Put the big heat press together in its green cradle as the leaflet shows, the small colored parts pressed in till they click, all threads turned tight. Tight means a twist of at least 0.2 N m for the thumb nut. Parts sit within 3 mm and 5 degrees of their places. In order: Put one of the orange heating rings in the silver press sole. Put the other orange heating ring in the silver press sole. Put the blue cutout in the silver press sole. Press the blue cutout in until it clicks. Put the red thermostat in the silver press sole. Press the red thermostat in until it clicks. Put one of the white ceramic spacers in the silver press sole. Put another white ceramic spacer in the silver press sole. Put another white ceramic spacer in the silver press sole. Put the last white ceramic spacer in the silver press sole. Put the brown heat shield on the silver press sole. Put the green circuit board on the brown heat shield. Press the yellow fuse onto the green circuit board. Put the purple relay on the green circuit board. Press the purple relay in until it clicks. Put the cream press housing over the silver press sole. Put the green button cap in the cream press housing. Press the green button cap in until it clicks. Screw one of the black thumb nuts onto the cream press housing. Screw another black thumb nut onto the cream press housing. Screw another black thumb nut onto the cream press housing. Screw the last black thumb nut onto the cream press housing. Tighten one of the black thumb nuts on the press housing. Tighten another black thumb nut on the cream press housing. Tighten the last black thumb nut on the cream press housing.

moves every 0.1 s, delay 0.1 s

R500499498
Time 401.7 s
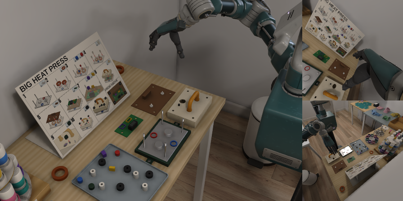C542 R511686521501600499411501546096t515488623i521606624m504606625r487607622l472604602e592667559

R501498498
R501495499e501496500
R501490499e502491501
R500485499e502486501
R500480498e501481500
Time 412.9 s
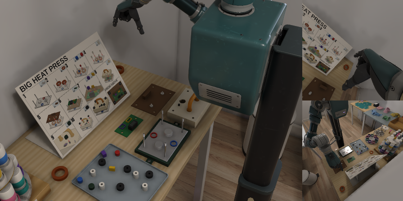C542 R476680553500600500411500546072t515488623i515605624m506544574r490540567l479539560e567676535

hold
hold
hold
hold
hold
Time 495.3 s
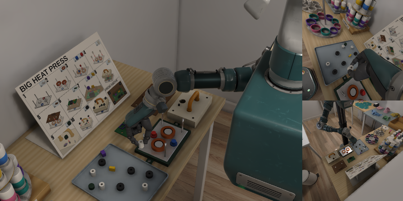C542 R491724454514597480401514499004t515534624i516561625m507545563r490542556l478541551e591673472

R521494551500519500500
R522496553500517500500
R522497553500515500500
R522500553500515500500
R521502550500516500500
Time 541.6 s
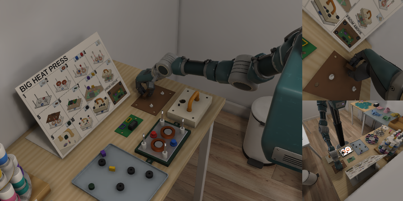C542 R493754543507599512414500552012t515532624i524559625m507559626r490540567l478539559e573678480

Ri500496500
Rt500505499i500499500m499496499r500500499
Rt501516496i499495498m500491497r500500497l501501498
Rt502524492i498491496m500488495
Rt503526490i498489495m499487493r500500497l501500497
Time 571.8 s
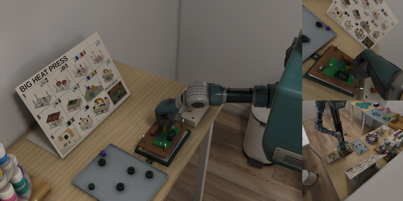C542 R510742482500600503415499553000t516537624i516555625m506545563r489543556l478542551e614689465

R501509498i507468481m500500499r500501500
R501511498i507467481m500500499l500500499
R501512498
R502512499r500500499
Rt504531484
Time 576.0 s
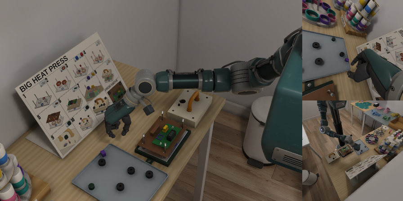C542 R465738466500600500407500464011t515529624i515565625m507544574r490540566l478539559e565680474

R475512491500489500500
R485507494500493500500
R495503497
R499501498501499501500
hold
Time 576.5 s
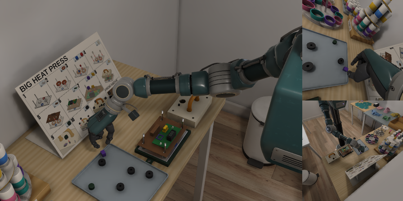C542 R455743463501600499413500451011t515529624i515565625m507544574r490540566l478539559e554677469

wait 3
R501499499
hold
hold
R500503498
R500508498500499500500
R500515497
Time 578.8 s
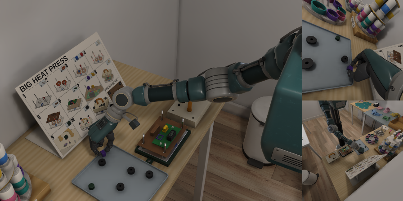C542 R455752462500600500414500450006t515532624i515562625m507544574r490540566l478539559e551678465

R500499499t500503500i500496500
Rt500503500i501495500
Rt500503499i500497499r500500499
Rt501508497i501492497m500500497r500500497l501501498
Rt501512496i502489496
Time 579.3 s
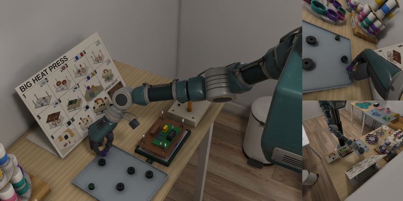C542 R455752462500600500414500450003t515533624i516559626m507544574r490540566l478539559e551678465

Rm500500497r500500497l501501497
R501494498500502500500t501512496i502489496m500500497r500500497
R502488498500505500500m500500497r500500497l500500498
R504480499500510500500m500500497r500500497l500500498
R507474500500515500500
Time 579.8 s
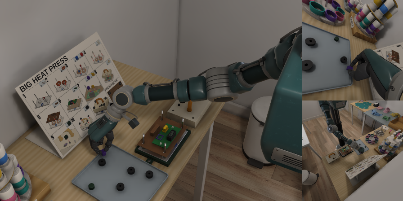C542 R455750462500600500412500452002t515535624i516558625m507544569r490540562l479540556e552678466

R512469501500518500500m500500497r500501497l500501498
R516468502500519500500
R522471503500520500500
R528475504499521500500m500500497r500501498l500501498
R535478505499521500500
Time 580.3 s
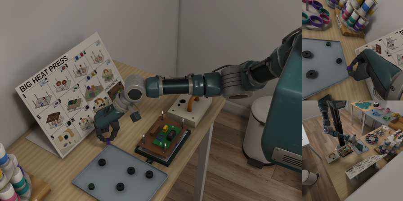C542 R463735464500600500401500485002t515535624i516558625m507544566r490541558l478541553e570683473

R540480506500520500500
R546483508500520500500m500501499r500501499
R550487509500520500500
R551491510499520499500
R549495509499520499500
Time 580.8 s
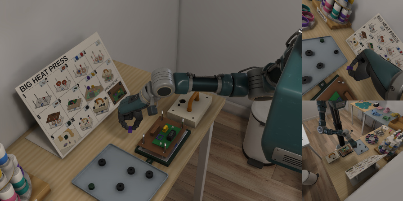C542 R485726469499600500402499521002t515535624i516558625m507545563r490543556l478542551e593686474

R543500508500520499500
R536506506500519499500
R527512504500514499500
R520517503500509500500
R512519502500505500500
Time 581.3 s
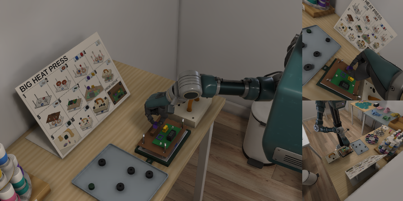C542 R504728473500600500413500549002t515535624i516558625m507545563r490543556l478542551e608688470

R506517500
R501510499
hold
hold
hold
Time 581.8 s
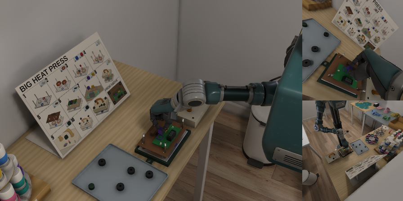C542 R506733473500600500414500552002t515535624i516558625m507545563r490543556l478542551e610689468

Rt502512497
hold
hold
hold
R500505499501502499500
R499511499501504499500
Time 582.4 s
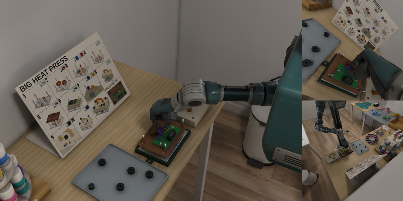C542 R506733473500600500414500552002t516535624i516558625m507545563r490543556l478542551e610689468

R498515499501504499500
R498515500500503499500
R499512499
R500508499
hold
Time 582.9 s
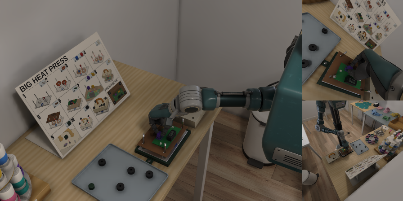C542 R505740474502600500417501556002t516534624i516558625m507545563r490543556l478542551e608691465

hold
hold
R501503499t503521492i503481492m500500501r500500501
R501506499t505532485i506470485
R501509499t505534483i507468483r499500500
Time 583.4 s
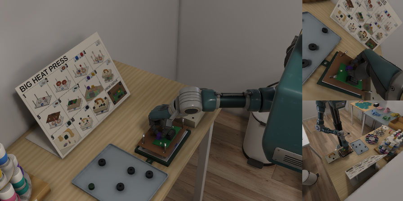C542 R505741474502600500417501556001t516535624i516558625m507545563r490542557l478542551e608691464

R501511498
R501514499m500500499
R501516499t504533483i507467482r500501499
hold
hold
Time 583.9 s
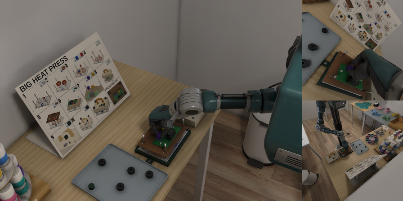C542 R505742474500600501417500556001t515535624i516557625m507545563r490543556l478542551e607691464

hold
R502507499t502518493i503483493
R502501498t500501500i500501500
R501501498t500499500
R501501498t500498500i500501500
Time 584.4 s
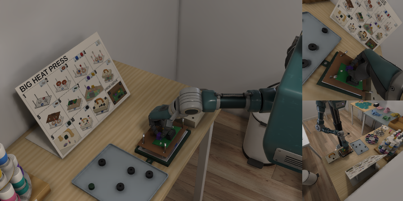C542 R505741474501600500417501556003t515534624i516559625m507545563r490543556l478542551e608691464

R501498498t500498500i500501500
R501493498t500497500i500502500
R501490499t500491500i499509500m500499504r500498503l501498502e500496506
R500489499t500489500i499512500r500499503l501497503
R500490499m499499508r500498506l500498505
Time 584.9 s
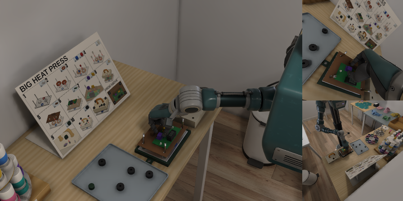C542 R505738473502600500417502556016t515525624i515568625m507544566r490542558l479540553e607690466

R500491499i500505500m499499507r500500504l500499504
Rm500500506r500500503
R501497499t500499501m500500502r500500502l501500502
Ri500501500m500501502r500500502l501500502
Rr500500502
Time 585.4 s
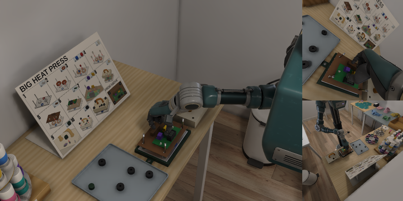C542 R506736473502600500417501556023t515520625i515573625m506543573r490541564l479539558e608690466

R500500499r500500502l500500502
hold
Rr500499501
Rr500499501
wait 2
R498500500
R494500503
R489500506
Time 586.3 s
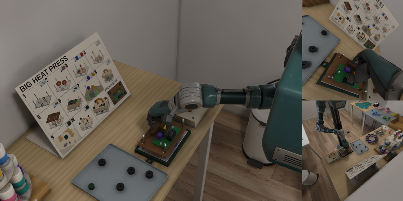C542 R505736474502600500417501556024t515520625i515574625m506544574r490540566l478539560e607690466

R486500508
R489502506
R493505503
R498507500
R499507499
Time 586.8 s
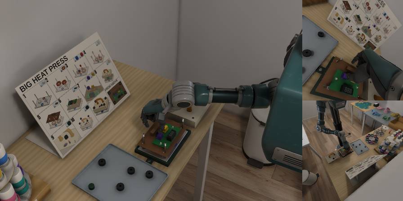C542 R500738477502600500417502556024t515520625i515574625m506544574r490540566l478539560e602691467

R500507499
R501508499
R501510499t500499500
R502513499t500499500
R502516499t500498500
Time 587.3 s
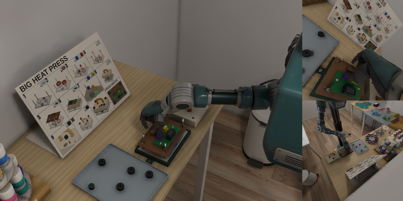C542 R499739477501600500417501556023t515521624i515574625m506544574r490540566l478539560e601691466

R502517499
R503517499
R503517499
hold
R503517499502501500500t501499502
Rt501500502
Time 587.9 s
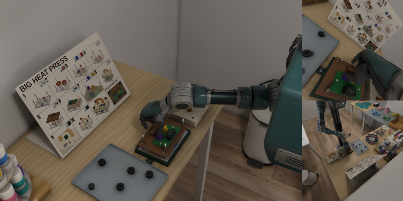C542 R499740477502600499417502556024t514520623i515574625m506544574r490540566l478539560e600691466

hold
R503517499i500498500
R503513499t501503500i500496500
R504507499t501504500
R503496499i500496500
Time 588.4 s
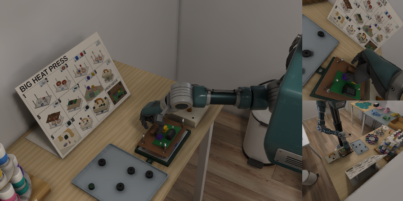C542 R499740477503600499417503556021t515522624i515571625m506544574r490540566l478539560e601691466

R502484499i500496500
R501479499t500503500i500496500
R501482498t500503500i500496500
R501491498t500504500i500496500
Ri500496500
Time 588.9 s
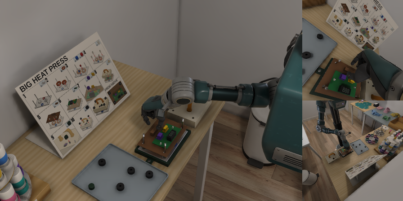C542 R499733477502600501417501556013t515526624i516565625m506544574r490540566l478539560e601690467

Rt500504500i500496500
Ri500496500
Rt499504500i500496500
Rt499502501i500498501
Rt499493502i500510502m499500510
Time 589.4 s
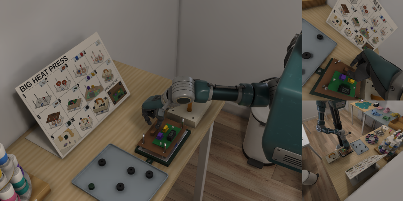C542 R499733477502600501417501556006t515531624i516560626m506544574r490540566l478539560e601690467

Rt500479503i501526503m499508530
Rt500466500i503536500m498536546
Rt501466497i505528498m501558538
Rt501476496i504516497m501551519
Ri503509498
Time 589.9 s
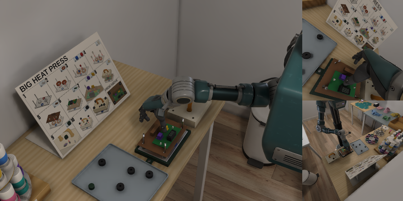C542 R499733477502600501417501556090t515492624i520599626m506596626r490540566l478539560e601690467

Rt500496499i504507498m501511500
hold
Rm500502500
R501498499t500503501i500496501m500497500
R502494500500499500500t500508501i500490501m500491499
R503491501500497500500t500511501i500488501m500489500
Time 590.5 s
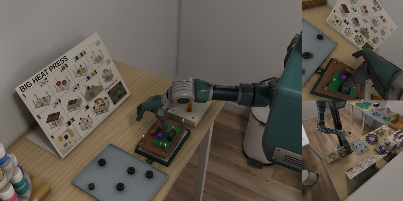C542 R500733477502600501417501556096t515489624i524602625m506604626r490540566l478539560e602690468

R503492502500492499500t499512501i500489500m500488500
R503495502500487498500t499511500i500490500m500488500e505487520
R503497502501483498500t500511500i500490500m500488500
R504497503501482498500t500510500i500490500m500488500
R505497503500481497500t500511500i500490500m500488500
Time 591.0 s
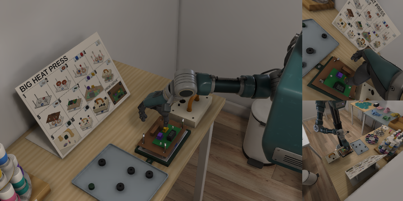C542 R501730479504600502408503539062t515508625i524584626m506585625r490540566l478539560e604684476

R505496504500480497500t500510500i500489500m500488500
R505496505501480498500t500509500i500489500m500489500
R506497505501481498500t500510500i500493500m500495500
R507498505500481498500t500502499i500496499m500498499
R508498506500481497500t501515496i499491497m500492497r500500498l501501498
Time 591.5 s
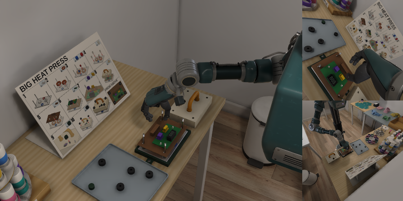C542 R504728482507600505400507506032t515522625i524569626m506570625r490540566l478539560e606675486

R508498507500481497500t500501500i500499500m500499500r500499500l501500500
R508497507500481498500t501510498i500496499m500496499r500500499l500500499
R509498507500480498500t500496501i501504501m500503501r500500501l500500501
R510498508501480497500t500497501m500502501
R510498509501480497500
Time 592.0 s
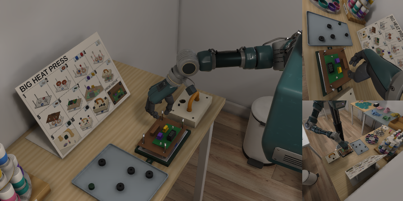C542 R508728486509599507405511471022t516529623i524566625m506566624r490540565l479539559e606667492

R511499509501481498500
R512499510500481498500
R512499509500481497500
R512499510501480497500
R513500511501480497500
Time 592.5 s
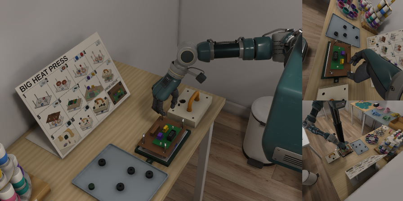C542 R513727491511599511420515441028t515525624i524568625m506568625r490540566l479539560e605663496

R514499512501480497500
R514499512501481497500
R512500510501481498500
R510500508500481498500
R509500507500480497500
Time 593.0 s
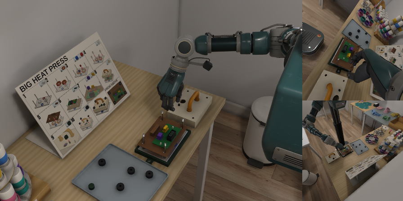C542 R520727498509598516446519418028t515525624i524568625m506568625r490540566l479539560e603660497

R508499507501480497500
R509500507501480497500
R510500507501481497500
R509500508501481497500
R509500507501481497500
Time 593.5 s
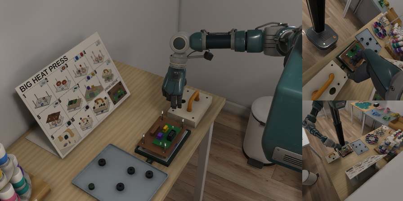C542 R524727502508598520478521405028t515525624i524568625m506568625r490540566l479539560e598660498

R509499507501481497500
R509499507501481497500
R509499508501481498500
R510500507500480498500
R510500507501480497500
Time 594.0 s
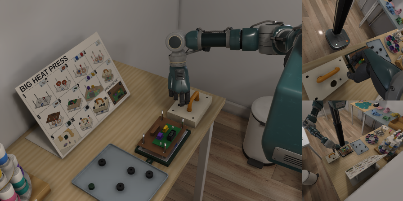C542 R528727507504597523512522403028t515525624i524568625m506568625r490540566l479539560e595658499

R510500507501481497500
R509499508501481497500
R509499508501481497500
R510500507501481497500
R510500507501481497500
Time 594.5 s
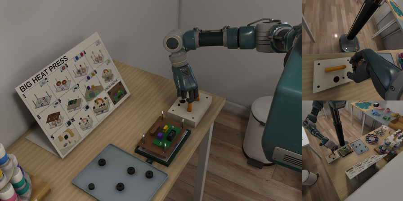C542 R533728512501597524545521413028t515525624i524568625m506568625r490540566l479539560e593657500

R510499508501481497500
R509499507500480497500
R509500507500480498500
R509500507501481498500
R509499507501482498500
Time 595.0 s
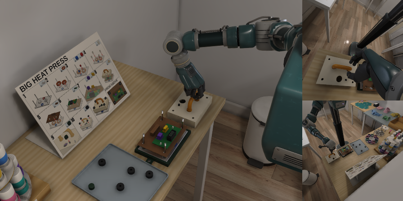C542 R537728516497597524571519432028t515525624i524568625m506568625r490540566l479539560e593655501

R508499506501485498500
R506499504501489498500
R504499502500493499500
hold
R501500499500499500500
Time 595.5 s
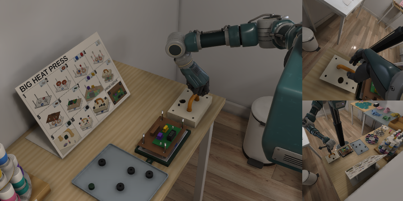C542 R540728519493597523586517451028t515525624i524568625m506568625r490540566l479539560e595653502

R500500498
hold
hold
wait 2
R500503499
R500507499
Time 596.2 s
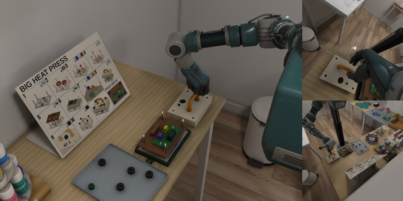C542 R540728519493597523586517452028t515525624i524568625m506568625r490540566l479539560e594654501

R500514499
R500518499
R501516499
R500511499
R500505499
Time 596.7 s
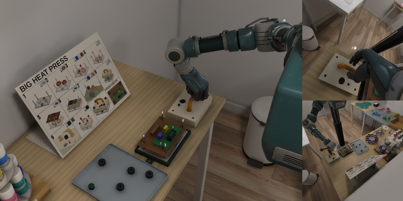C542 R540735519494597523586517451028t515525624i524568625m506568625r490540566l479539560e593656500

hold
R501499499
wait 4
R500499499t500506500i500496500m500495500
hold
Ri500496500m500495500
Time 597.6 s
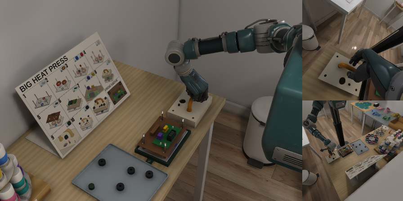C542 R540736519493597523586517451023t515528624i524566625m506566625r490540566l479539560e592657500

Rt500504500i500496500m500495500
Rt500504500i500496500m500495500
Rt500499500i500496500m500495500
Rt500499500i500495500m500499500
Ri500495500m500500499
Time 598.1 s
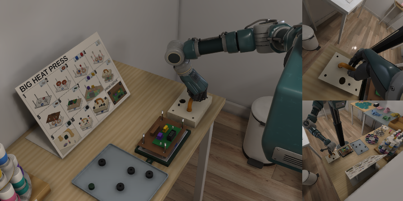C542 R540736519493597523586517451014t515531625i524560625m506560626r490540566l479539560e592657500

Rt501512497i499497499m500496498r500500499l500500499
Rt502522493i498494497m499490496r500500497l500500497
Rt503528489i498491495m499488494l501500497
Ri498490496m499488494r500500497
Rt503525490i498489496m499487494r500500497l501501498
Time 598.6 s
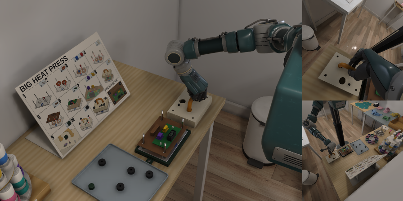C542 R540736519493597523586517452010t515534624i524558625m506559625r490540563l479539557e592657500

Rl501500498
R501499498500501500500r500500497l500500498
R501498498500503500500t502525490r500500497l500500498
R501495499501505500500
R500490499501510500500r500501498l500501498
